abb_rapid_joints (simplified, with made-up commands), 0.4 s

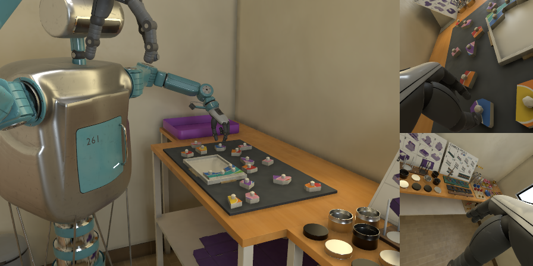R joints 123 52 -55 93 83 -115 36, 467 -322 474, 0 0 -100, 100 0 0, 96, tips 15 -12 123, 21 106 124, 4 106 125. L joints 96 118 -106 89 127 -50 -65, 275 626 62, 0 0 -100, -95 31 0, 16, tips 15 -25 125, 15 -69 126, 6 -43 74. Torso joints 268. Base. Camera 810 -779 496, -40 88 -26, 91 41 0
T_ROB_R: MoveAbsJ [123.4,52.4,-55.1,92.8,82.9,-114.9,36.4], v10, fine, tool0;
T_ROB_R: g_MoveTo 96.0;
T_ROB_R: Set_thumb [15.0,-12.0,123.1];
T_ROB_R: Set_index [21.2,105.6,124.3];
T_ROB_R: Set_middle [4.0,106.3,125.3];
T_ROB_L: MoveAbsJ [96.1,117.5,-106.0,89.5,126.7,-49.5,-64.7], v10, fine, tool0;
T_ROB_L: g_MoveTo 16.0;
T_ROB_L: Set_thumb [14.9,-25.2,124.6];
T_ROB_L: Set_index [15.5,-68.9,125.5];
T_ROB_L: Set_middle [6.3,-43.4,73.9];
Set_torso [268.4];
Set_base [0.0,0.0,0.0];

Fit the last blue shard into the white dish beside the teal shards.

T_ROB_L: MoveAbsJ [96.9,117.0,-108.3,88.9,127.4,-48.2,-65.9], v30, fine, tool0;
T_ROB_L: g_MoveTo 8.2;
T_ROB_L: Set_thumb [14.9,-31.2,124.6];
T_ROB_L: Set_index [15.5,-63.9,125.5];
T_ROB_L: Set_middle [6.3,-43.6,74.0];
